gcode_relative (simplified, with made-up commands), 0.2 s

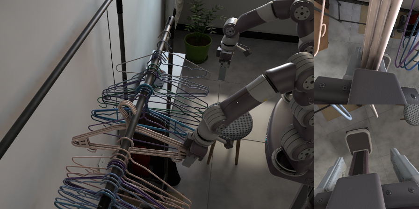R 394 -188 1290, 0 0 -100, 0 -100 0, 94. L 400 363 1292, 31 4 -95, 12 -99 0, 23. Camera 252 1066 2186, 26 -70 -67, -93 -36 1

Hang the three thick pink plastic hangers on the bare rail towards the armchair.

T2 G91 G1 X-6.4 Y-0.5 Z-18.5 A0.2 B-1.9 C0.2 S0.0
